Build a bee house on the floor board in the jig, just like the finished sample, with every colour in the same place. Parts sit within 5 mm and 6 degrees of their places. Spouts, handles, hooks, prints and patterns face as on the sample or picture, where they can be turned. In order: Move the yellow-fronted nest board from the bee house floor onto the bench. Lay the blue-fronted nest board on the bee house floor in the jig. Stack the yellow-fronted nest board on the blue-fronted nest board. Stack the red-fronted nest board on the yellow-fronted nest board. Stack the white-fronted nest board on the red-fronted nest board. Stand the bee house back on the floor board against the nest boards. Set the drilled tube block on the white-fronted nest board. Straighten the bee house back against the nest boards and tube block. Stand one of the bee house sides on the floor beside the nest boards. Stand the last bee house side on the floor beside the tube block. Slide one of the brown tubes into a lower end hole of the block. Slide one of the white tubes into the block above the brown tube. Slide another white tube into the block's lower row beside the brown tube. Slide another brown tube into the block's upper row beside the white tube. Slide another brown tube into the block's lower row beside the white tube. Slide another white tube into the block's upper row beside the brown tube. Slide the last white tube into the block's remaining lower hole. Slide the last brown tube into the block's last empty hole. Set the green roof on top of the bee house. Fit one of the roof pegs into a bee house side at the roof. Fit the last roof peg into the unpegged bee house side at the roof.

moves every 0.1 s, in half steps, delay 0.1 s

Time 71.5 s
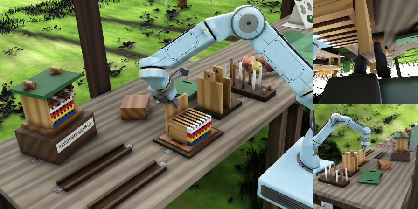C528 R504661549535587536429500570023e561583530

hold
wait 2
R500494500
R500484498
R500464498
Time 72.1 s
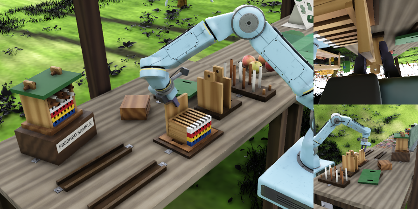C528 R504661549535587535429500570023e562583530

R500446500
R497438506499504504500
R492442513497508508494
R483460526493514515500
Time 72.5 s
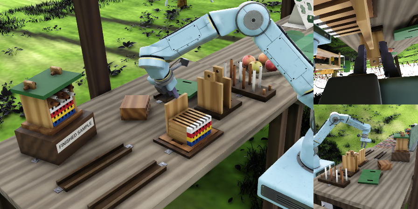C528 R504650549534587535430499571023e565580528

R476478536492522523500
R472494544492526525500
R472506546491524527500
R474514546491524527500
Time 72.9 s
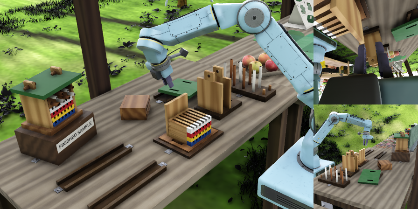C528 R500644557525593526442494581017e566580533

R476518547489526527500
R474524544489526529500
R474530544491526529500
R476532543491526527500
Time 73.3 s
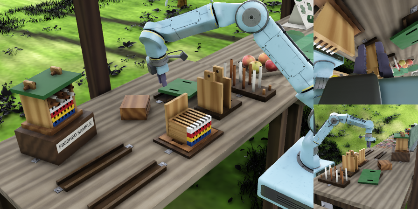C528 R494648567509598515460490591017e568582541

R476534543491526527500
R476538543491526529500
R479540541491526529500e513514543
R479542541491526527500
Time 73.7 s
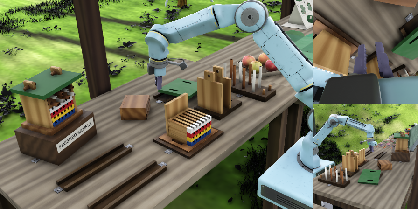C528 R488657578488599508483490598017e570586551

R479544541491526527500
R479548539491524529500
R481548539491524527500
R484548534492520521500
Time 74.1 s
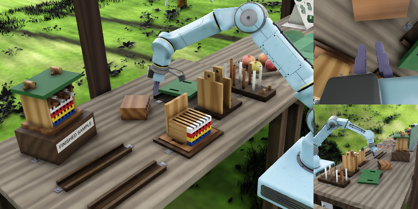C528 R484666585471596506501494600017e571589557

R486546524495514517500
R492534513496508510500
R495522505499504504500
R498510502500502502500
